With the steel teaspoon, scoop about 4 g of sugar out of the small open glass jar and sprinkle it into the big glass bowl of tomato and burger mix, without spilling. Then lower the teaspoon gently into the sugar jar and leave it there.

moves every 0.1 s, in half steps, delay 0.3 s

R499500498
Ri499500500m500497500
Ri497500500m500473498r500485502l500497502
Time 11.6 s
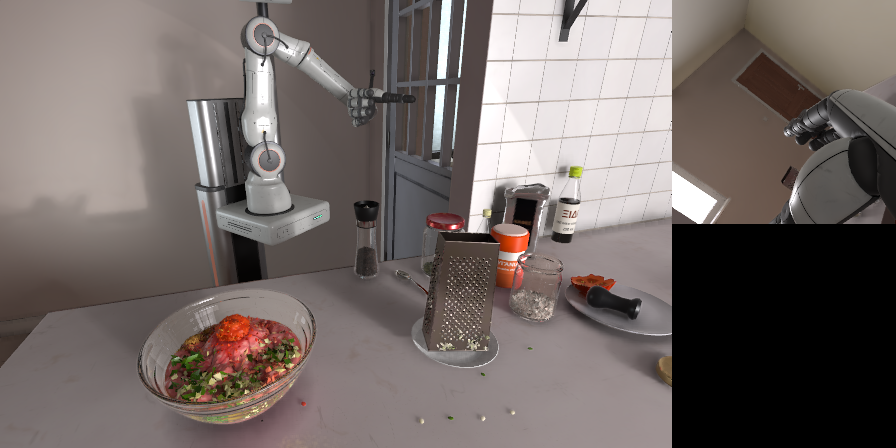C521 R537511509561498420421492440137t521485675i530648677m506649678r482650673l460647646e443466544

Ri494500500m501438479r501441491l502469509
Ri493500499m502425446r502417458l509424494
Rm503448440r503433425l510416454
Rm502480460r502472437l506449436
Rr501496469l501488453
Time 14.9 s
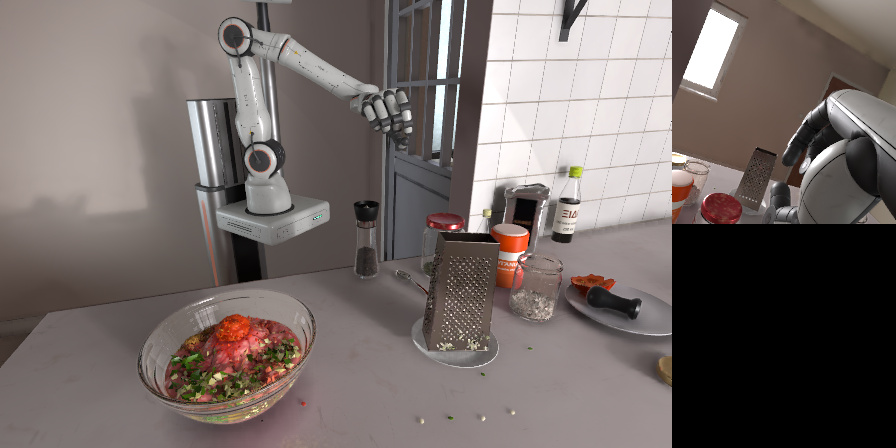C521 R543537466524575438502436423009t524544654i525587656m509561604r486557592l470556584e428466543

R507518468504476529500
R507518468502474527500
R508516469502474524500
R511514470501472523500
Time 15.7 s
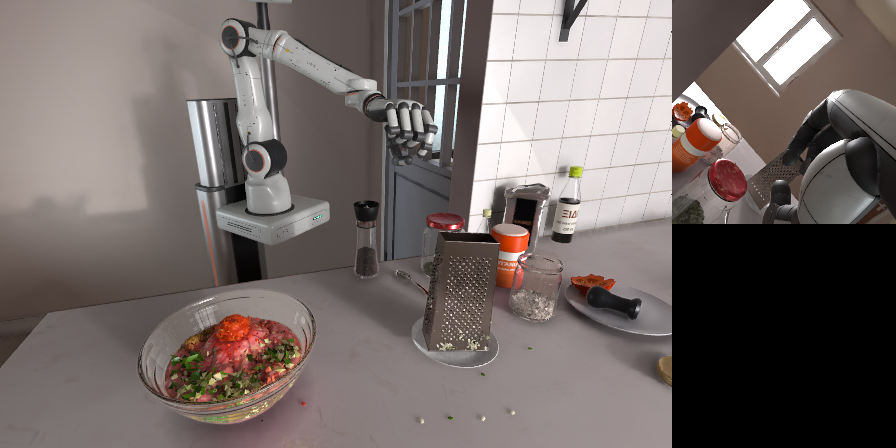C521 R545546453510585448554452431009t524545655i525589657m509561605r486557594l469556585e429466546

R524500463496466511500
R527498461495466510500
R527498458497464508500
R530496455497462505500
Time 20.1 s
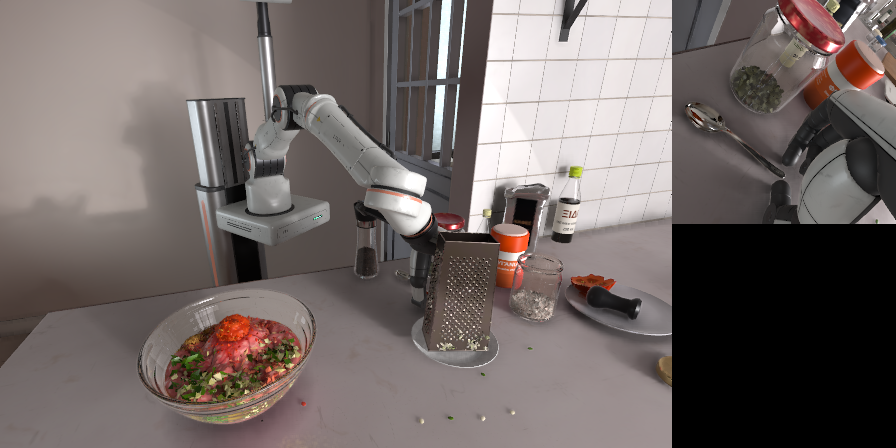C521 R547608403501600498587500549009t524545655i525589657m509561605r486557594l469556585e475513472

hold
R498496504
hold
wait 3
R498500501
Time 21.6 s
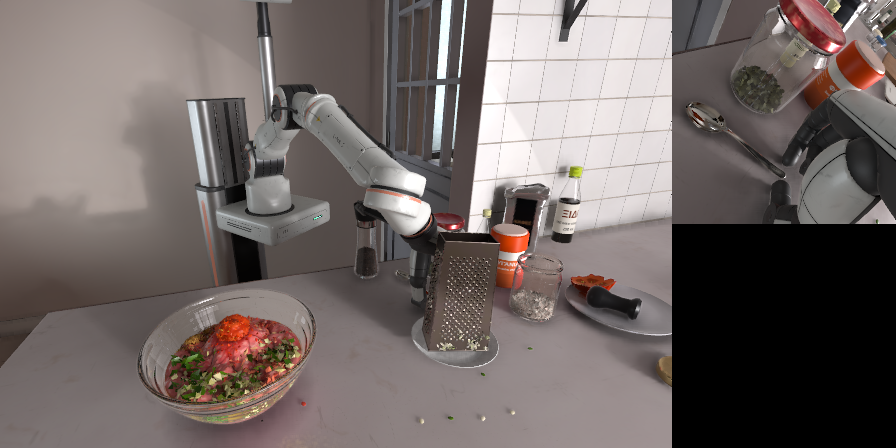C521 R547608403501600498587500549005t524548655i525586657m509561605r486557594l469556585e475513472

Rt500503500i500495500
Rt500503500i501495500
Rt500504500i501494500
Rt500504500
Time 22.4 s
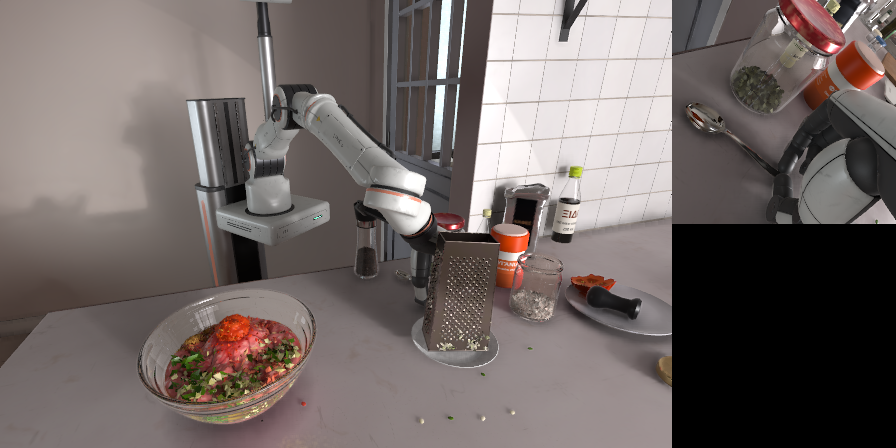C521 R547608403501600498587500549000t524554656i526577658m509561605r486557594l469556585e475513472

Rm500500495r500500496l501501496
Ri502490495m500500495r500500496l501501496
Rm500500496r500501496
Rm500500496r500501496l500501497
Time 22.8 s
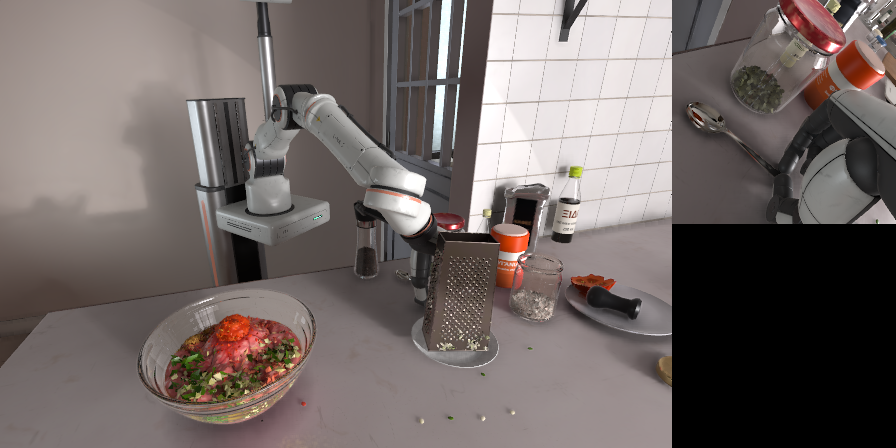C521 R547608403501600498587500549000t524553655i526577657m509561601r486557590l470556581e475513472

Rm500500496r500501496l500501497
Rm500500496r500501496l500501497
Rm500501496r499501497l500501497
R500496503
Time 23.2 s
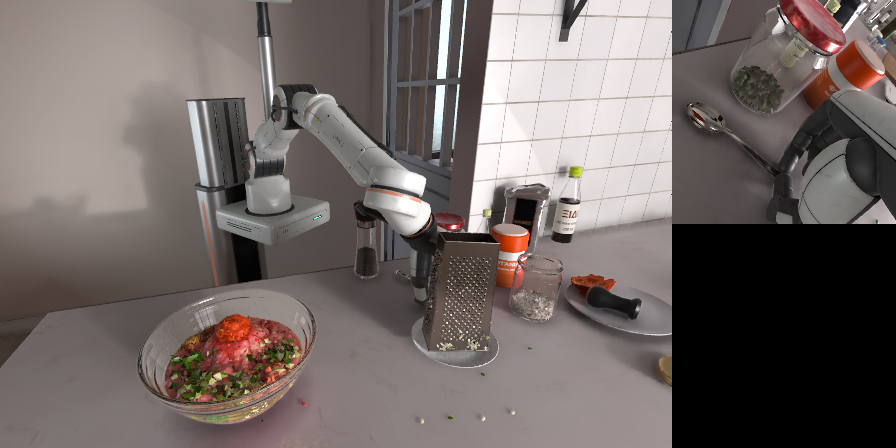C521 R547608403501600498587500549000t524553655i526577657m509562595r486558585l470557576e475513472

R500492503m500502498r499502498l500501498
R498488501
R498482501
R498476501
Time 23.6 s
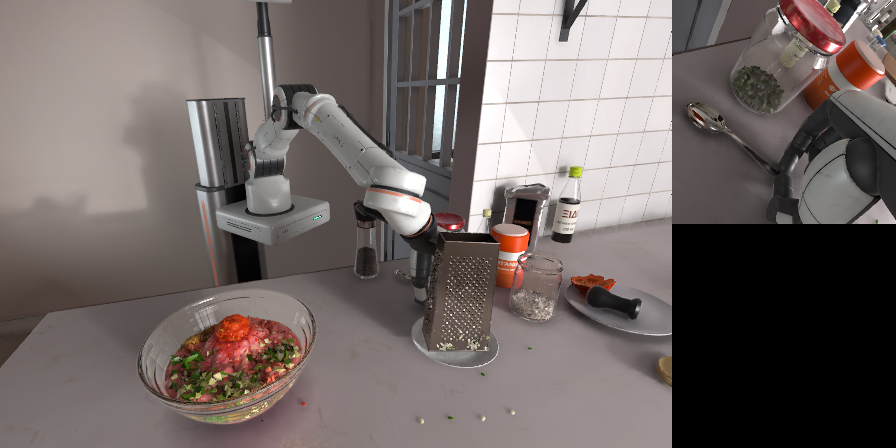C521 R547608403501600498587500549000t524553655i526577657m509563590r486559581l469559573e475512472

R500470503
R498466504t501507497i501493496r500501499
R498460501
R498462501
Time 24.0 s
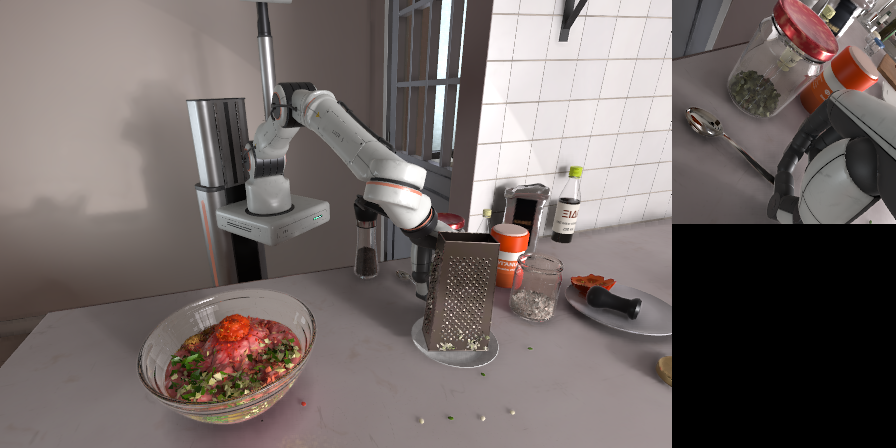C521 R547604403502600498587500549000t525557653i527573655m509564589r485560580l469559572e474511473

R498468501
R500476503
hold
Rt501503499i501496498m500501497r500502497l500501498
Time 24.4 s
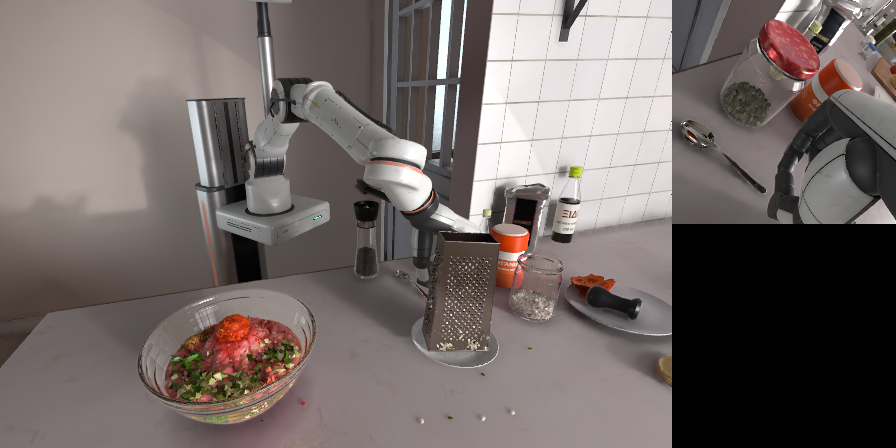C521 R547597403501600498587500550000t525557653i527573655m509564589r486561579l469559572e474508474

Rt500499500i500500501m500501498r500502498l500501499
Rm500499502r500499502l501499502
R496502501498502501500t500498500i500502500m500498504r500497503l500499502
R493510498498506501500t500495501i499507500m500500506r500497508l501497507
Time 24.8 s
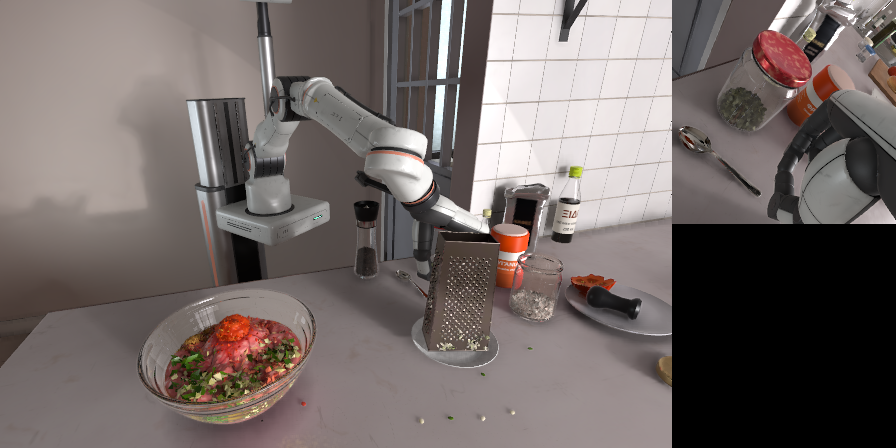C521 R547594403501600498587500549000t525557653i527573656m509565588r486562578l468560571e474508474

R490522495500510500500t500491502i498513500m500500508r501496508l501497509
R485536492500514500500t500491501i498513501m500499512r500498510l501497509
R486542493499512498500i499508500
R493536498m500498505r499501505
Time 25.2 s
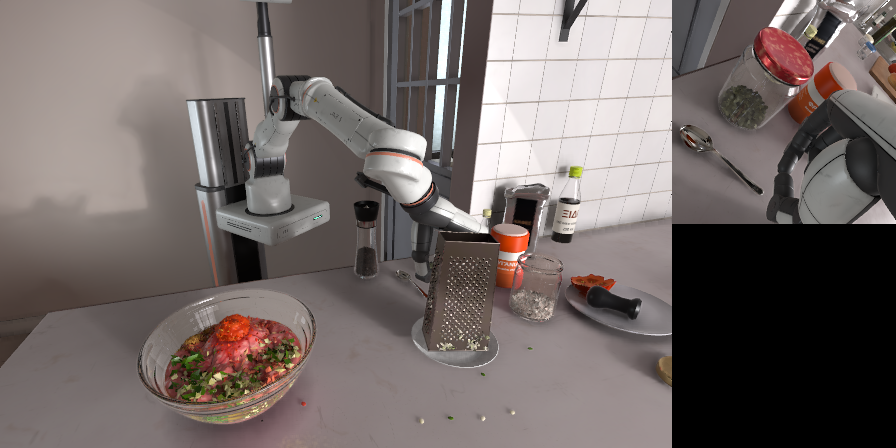C521 R547596403501600498588500547000t524552654i526579656m509564593r486558584l469557576e473508474

R498528501m500500503l501500502
R500520503
R500514503
R498512501
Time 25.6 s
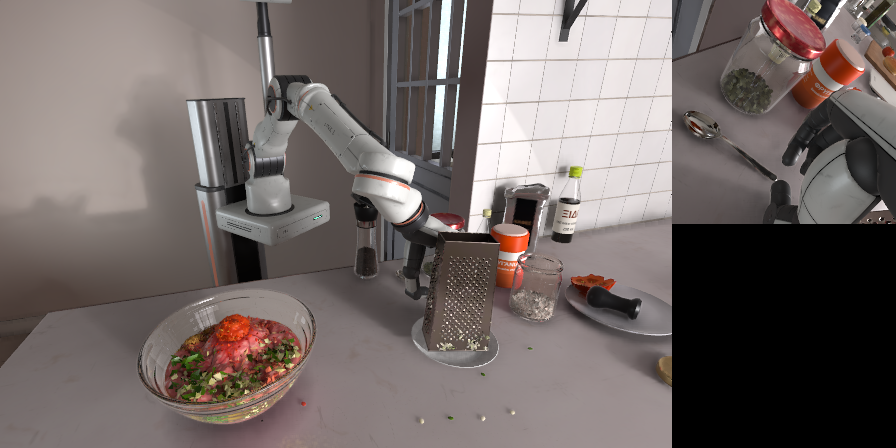C521 R544605401501600498591500541010t524545655i525589656m509561604r486557593l469555583e472508474

R498508501
hold
hold
R500502503
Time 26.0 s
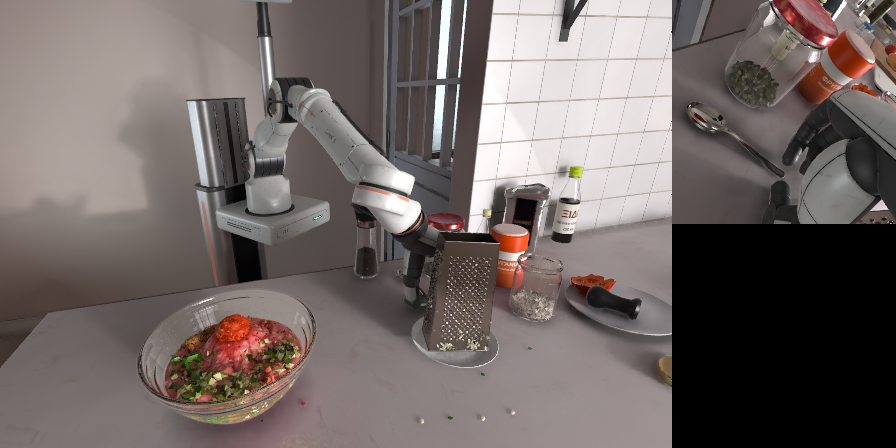C521 R544609401501600498591500541010t524544655i525589656m509562605r486557594l470555585e473509473

R500504503
Ri500500501
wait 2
Rt500505500i500497501
hold
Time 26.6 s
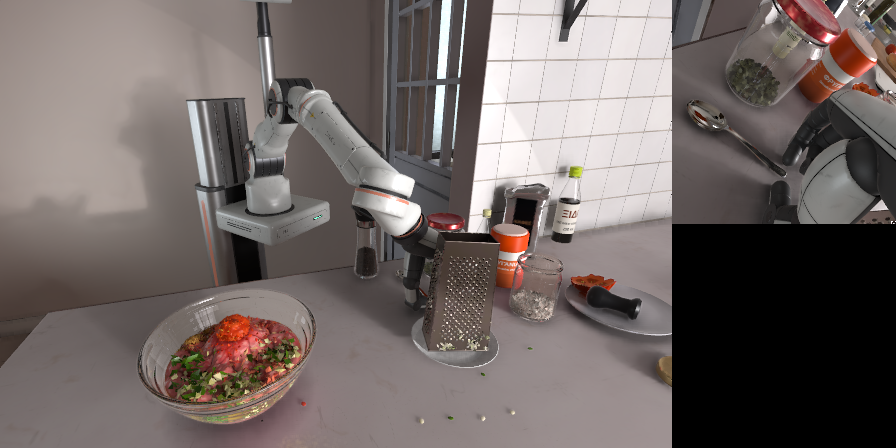C521 R545609401501600498591500541010t524544655i525589656m509562605r486557594l470555585e473509473

Rt500504500i500497501
Rt500503500i500497501
Ri500497501
Rt500503500i500497501
Rt500503500i500497501
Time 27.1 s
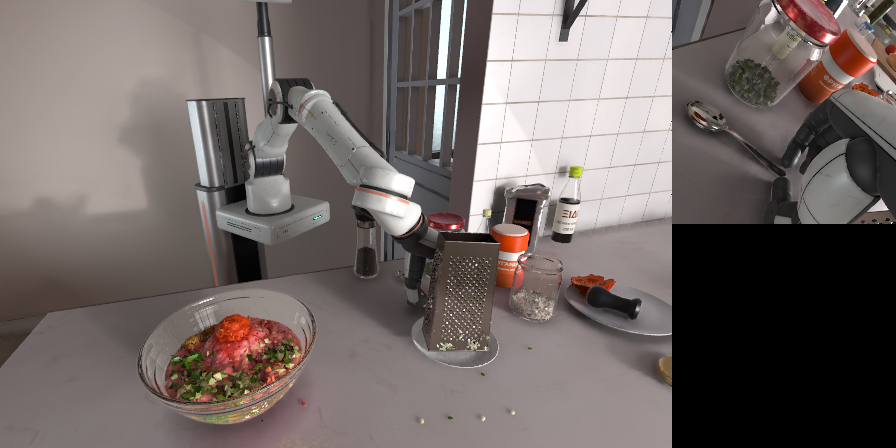C521 R545609402501600498591500541003t524550655i525585656m509562605r486557594l470555585e473509473

Rt500504500i500497501
Rt500504500i500497501
Rt500504500i500497501
Rt500504500i500497501
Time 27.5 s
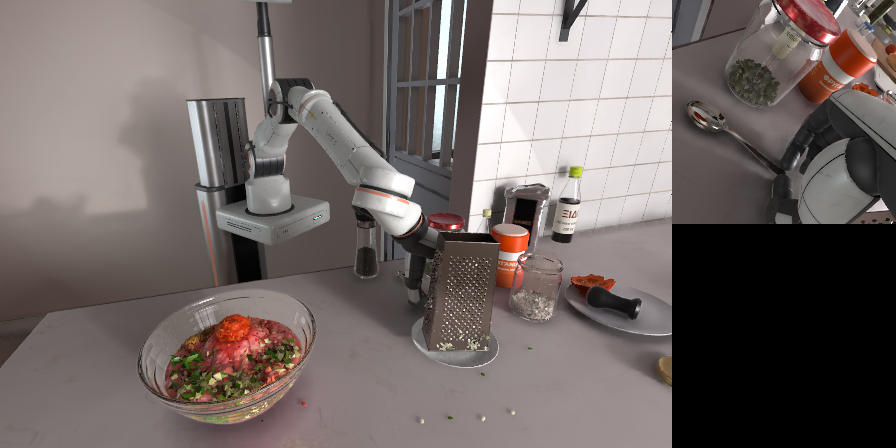C521 R545609402501600498591500541000t524553655i526580656m509562605r486557594l470555585e473509473

Rt500500499i500501500
Rt501503497i501498498m500500498r500500498l500500499
Rt501505497i501495498m500499495r500500496l501500496
Rt500503498i500497499r500500496
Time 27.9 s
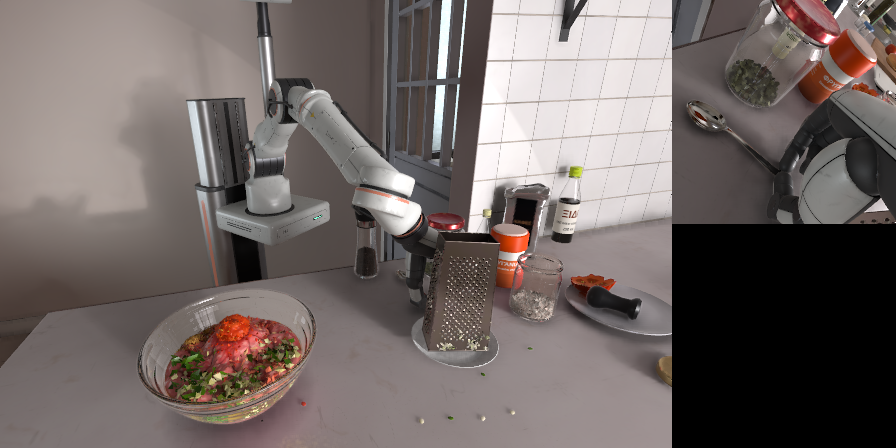C521 R545609402501600498591500541000t524556655i526579656m509562605r486557594l470555585e473509473

Rm500500496r500500496l501501497
Rm499501497r500501497l500501498
Ri500498500
hold
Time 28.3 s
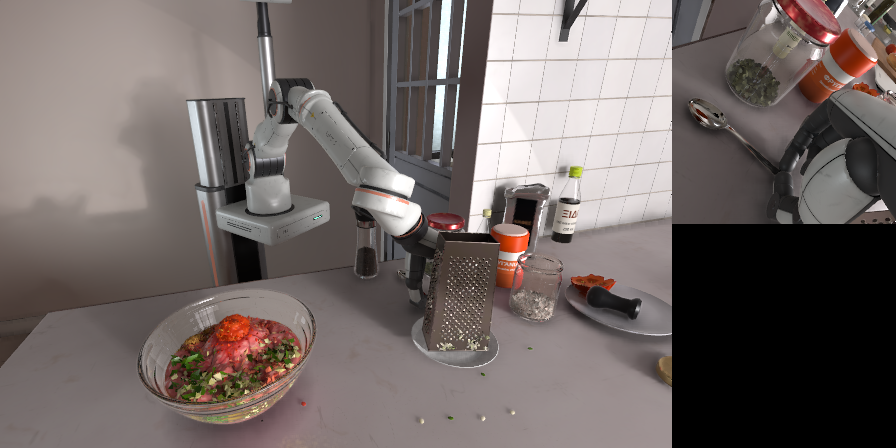C521 R545609402501600498591500541000t525555654i526578655m510561600r486557589l470556580e473509473

hold
R498500501
R498496501
R498490501
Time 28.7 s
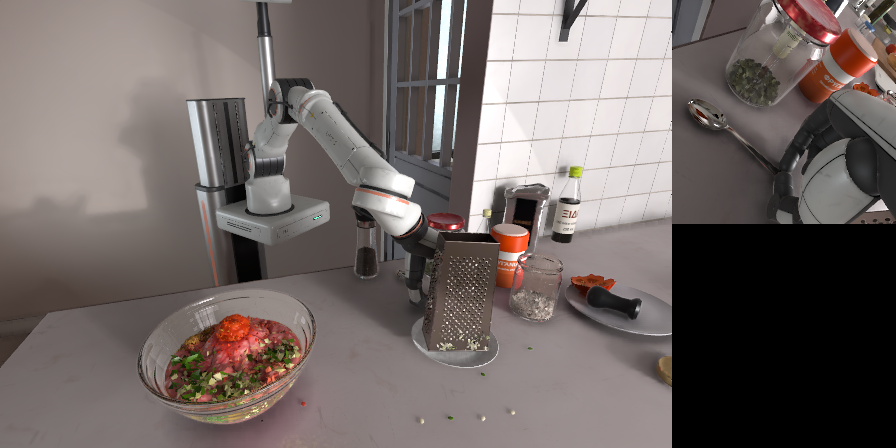C521 R545609402501600498591500541000t525555654i526578656m509562598r486558588l470556579e473509473

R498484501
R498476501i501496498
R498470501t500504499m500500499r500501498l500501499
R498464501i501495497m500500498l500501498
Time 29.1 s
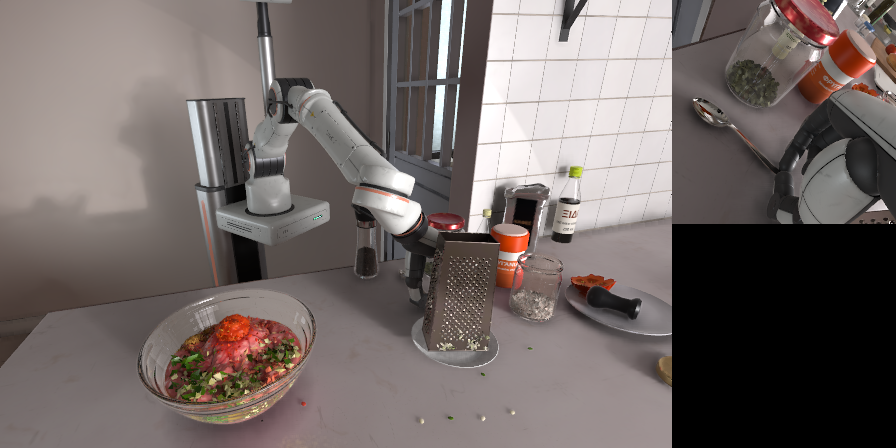C521 R545607401501600498591500541000t525556654i526579657m509562598r486558588l470556579e472509473

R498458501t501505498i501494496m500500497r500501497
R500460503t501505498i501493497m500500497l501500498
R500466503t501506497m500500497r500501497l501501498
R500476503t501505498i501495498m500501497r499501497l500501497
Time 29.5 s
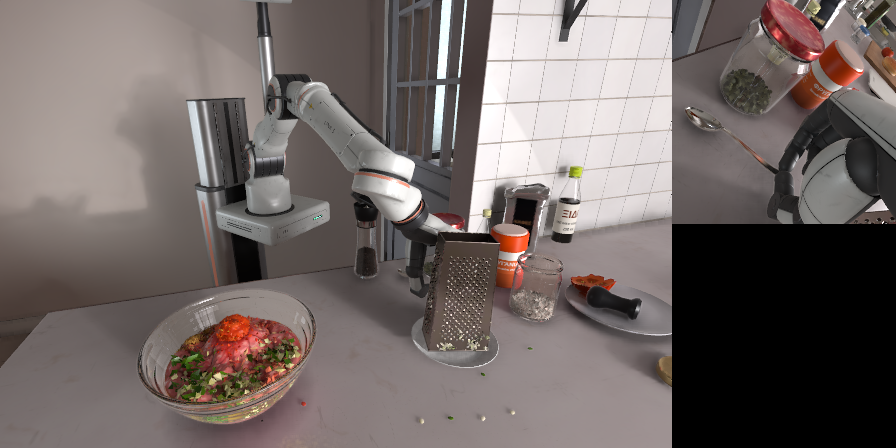C521 R544600401501600497591500541000t525557654i526578656m509562596r486559585l469557577e472506475

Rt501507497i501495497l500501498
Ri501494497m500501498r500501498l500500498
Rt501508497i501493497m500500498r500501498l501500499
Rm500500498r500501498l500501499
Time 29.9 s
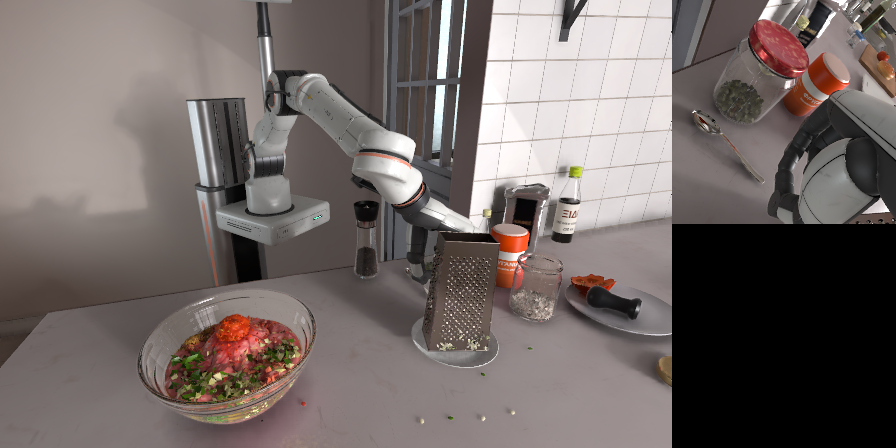C521 R545595401501600497591500541000t525559653i527575655m509563592r485560582l469559574e471505476

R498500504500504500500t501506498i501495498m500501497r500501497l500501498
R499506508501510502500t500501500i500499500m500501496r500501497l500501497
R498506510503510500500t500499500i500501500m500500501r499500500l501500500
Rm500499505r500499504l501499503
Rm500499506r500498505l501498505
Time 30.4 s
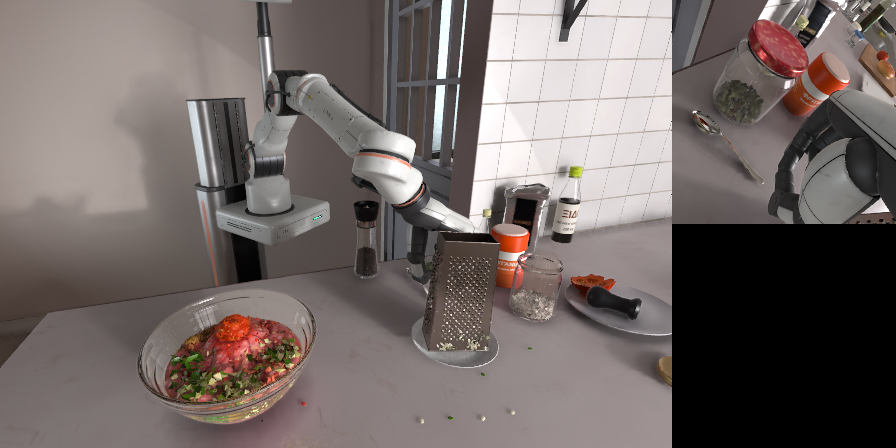C521 R545596402501600498592500539000t525559654i527575656m509564589r486561579l469560572e471504476

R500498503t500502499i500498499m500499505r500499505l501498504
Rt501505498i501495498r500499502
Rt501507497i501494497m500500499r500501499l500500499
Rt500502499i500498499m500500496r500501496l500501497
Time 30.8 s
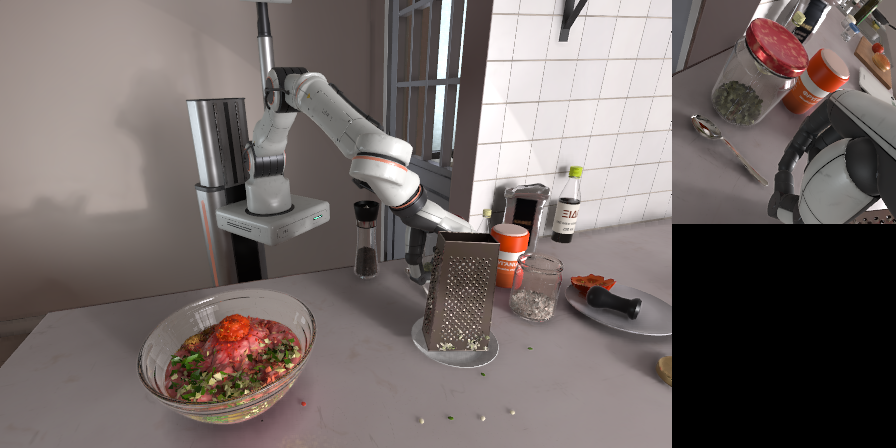C521 R544597403501600499593500536000t525558654i526577656m509563593r486559583l469558575e471503477

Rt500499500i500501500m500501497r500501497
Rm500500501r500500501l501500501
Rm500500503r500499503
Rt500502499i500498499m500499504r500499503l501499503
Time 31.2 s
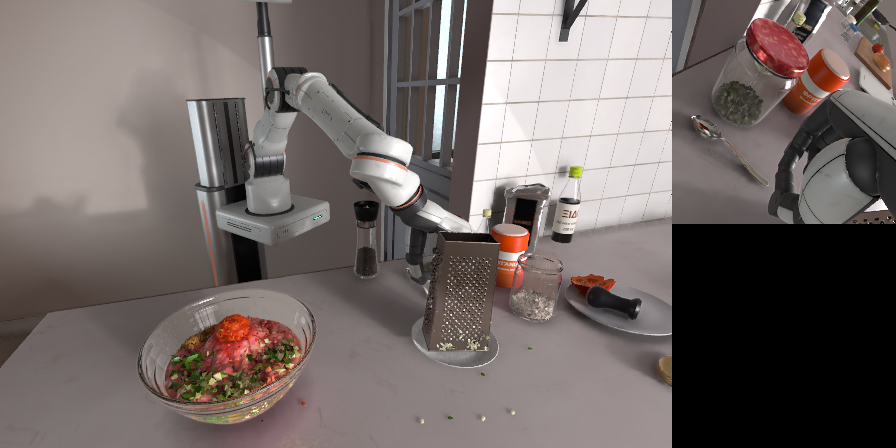C521 R545597403501600499593500536000t525559654i526576656m509563592r486560582l469558574e471503477

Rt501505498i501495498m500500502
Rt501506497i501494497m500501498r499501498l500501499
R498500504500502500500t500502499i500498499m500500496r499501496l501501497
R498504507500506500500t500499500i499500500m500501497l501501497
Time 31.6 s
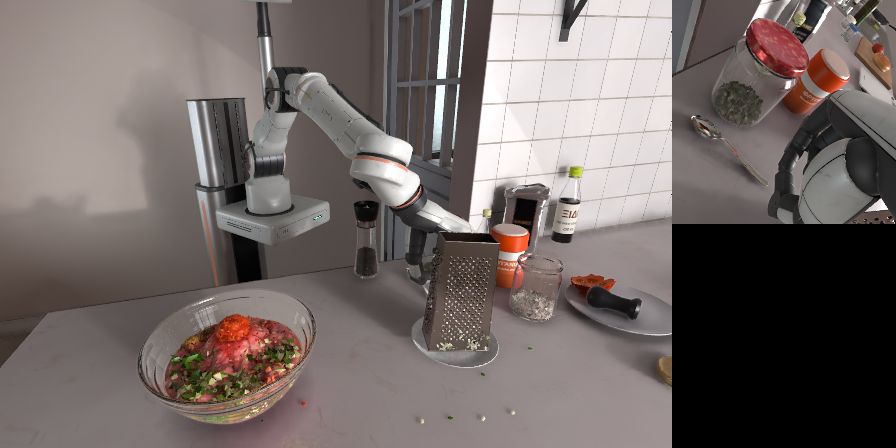C521 R545597403501600499593500536000t525558654i527577656m509562595r486559585l469557577e471503477

R499514511500512500500m500500501r500500501l501500500
R499526517501520502500m500500503l500499502
R499534517501520502500m500499504r500499503l500499503
R499530511t501503499i501497499r500499502
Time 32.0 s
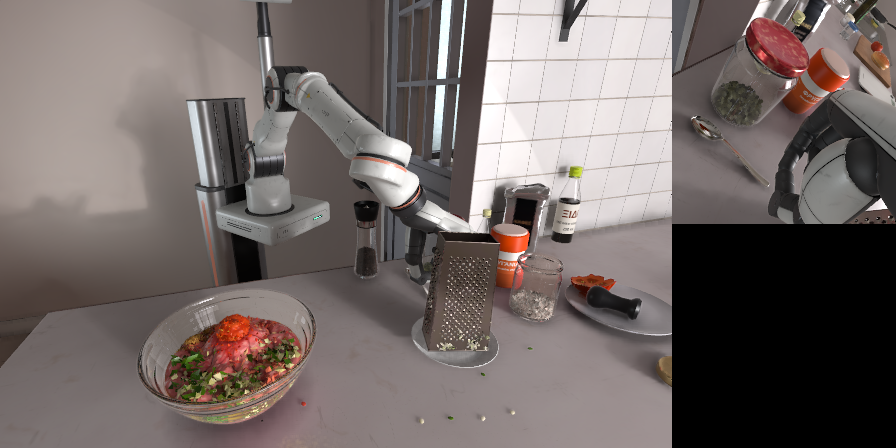C521 R545598403501600499595500533000t525558654i526577656m509563591r485560581l469558574e470501478

R498528504t501506497i501495497m500500499r500500499l501500500
R498520501t500505498i501496498m500501496r500501496l501501497
R498516501t499500500i500501500
R498510501m500500499r500501499l501501499
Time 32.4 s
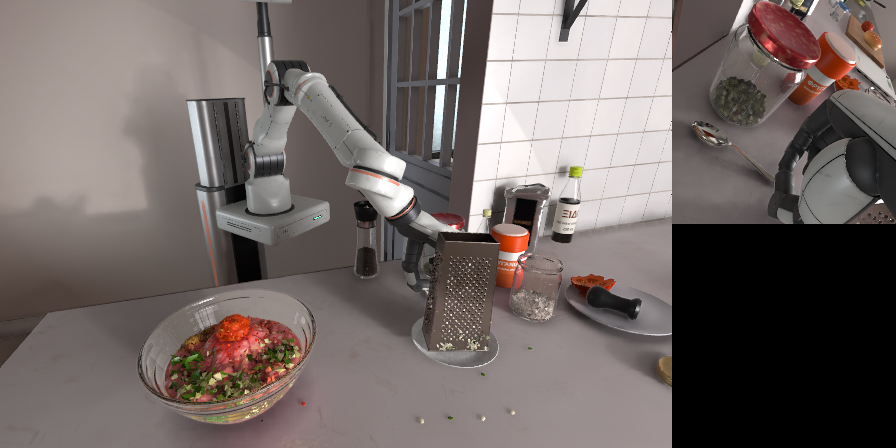C521 R545605406500600500597500522000t525558654i527576656m509562595r486559585l469557577e471500479

R498506501m500500502r500500502l501500502
Rt500501499i500498499m500499504r500499503l501499503
Rt501504498i501495498m500500502l500499502
Rt501502499i501497499m500500499r500500499l500500499
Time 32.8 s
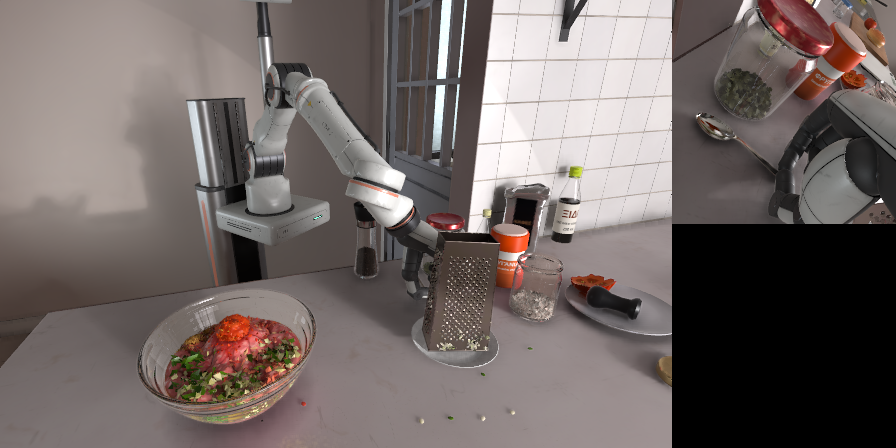C521 R545608406500600500597500523000t524559653i527578656m509563592r486560582l469558574e471501478

hold
Rt500502500
R500502503t500502500i500497499
Rt501503500i500496499m500501498r499501498l501501499
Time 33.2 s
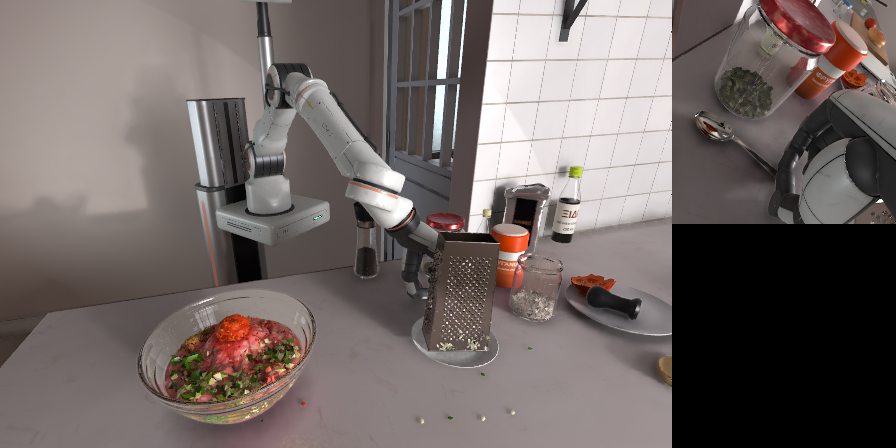C521 R545608406500600500597500523000t525559653i527576656m509563594r486559583l469558576e471501478

Rt501504499i500495498l500501498
Rt500502500i500497499l500501499
Rt500503499i500496498m500500501r500500501l501500501
hold
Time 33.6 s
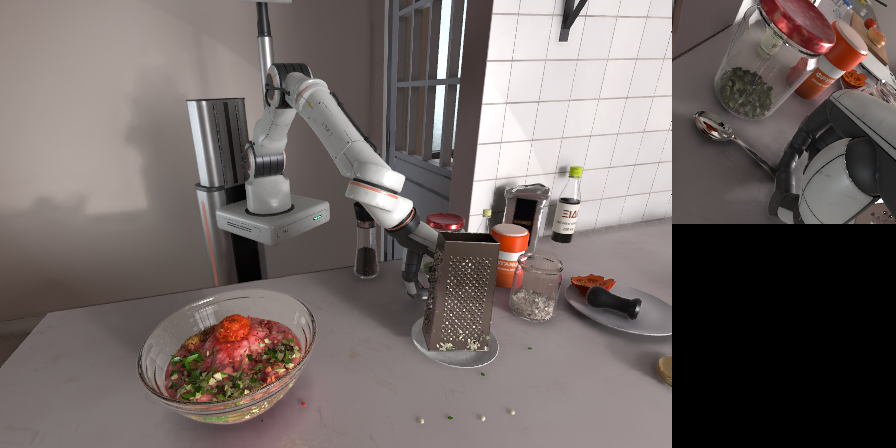C521 R545608406500600500597500523000t524559653i527576656m509563592r486560582l469558574e471501478

R498500501t501502499i501497498m500499502r500500502l501499502
R497492500t501496500i500502499m500498505r500498504l501498503
R497486497499500498500t500488502i499509500m499500507r500497506l501499504
R501482492t500486503i498512501m500500505r500499503l501497505
R501486489497498500500t500490501m500500503r500500503l501497505
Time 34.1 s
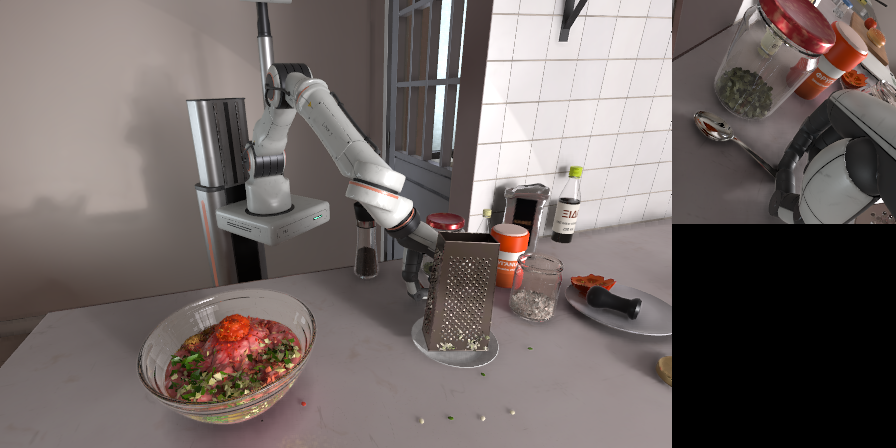C521 R545608406500600500597500523000t524559653i527576656m509563593r486560583l469558576e471501478

R501494486497498500500m500500503r500500503l501498504
R501496492497498500500t500499499m500500503
R500498497m500500503r500500503l500501502
Rm500500503r500500503
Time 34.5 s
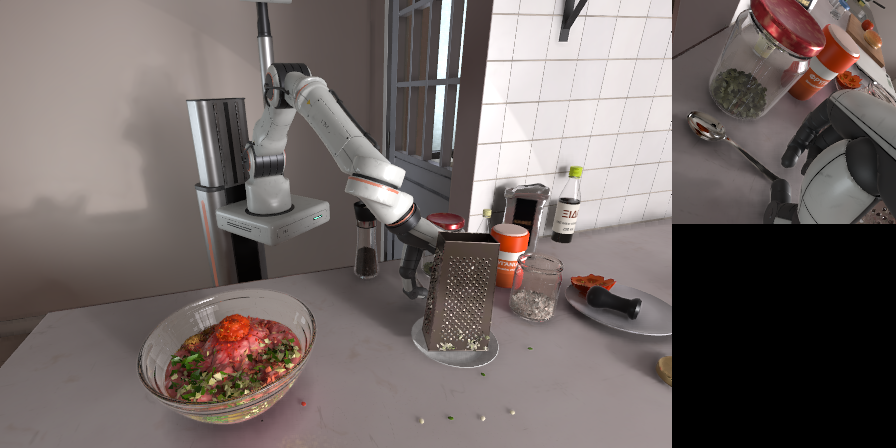C521 R545606404500600499597500524009t525545655i525588657m509562600r486558589l470554582e471501478

R498498501m500500503l500501501
hold
R497500503499502498500
R497504503499506498500
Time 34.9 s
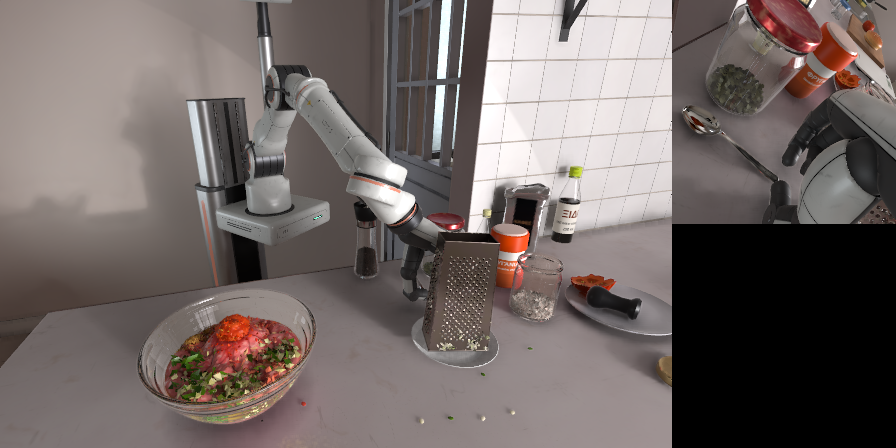C521 R545606402500600498597500524010t525545655i525589657m509562603r486557593l470555584e471502478

R495510504500506500500
R495512504500506500500
R497512503
R498508501
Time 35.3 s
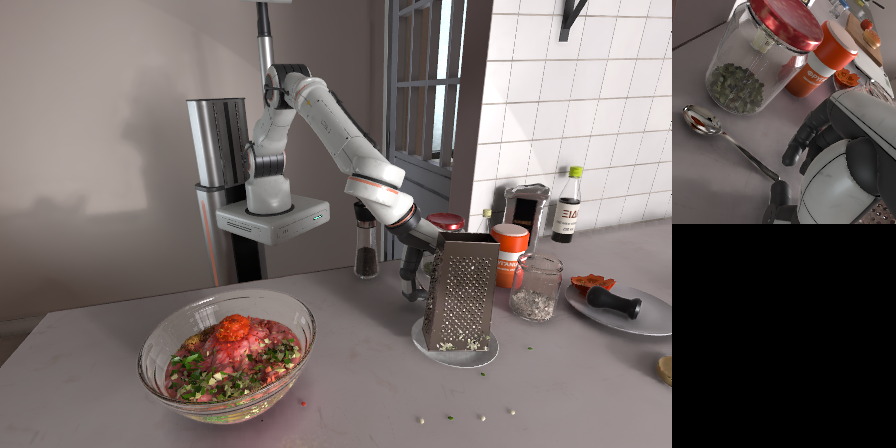C521 R545607403501600498598500521010t525545655i525589657m509562605r486557593l470555585e470501478

R498506501
R497506503
hold
hold
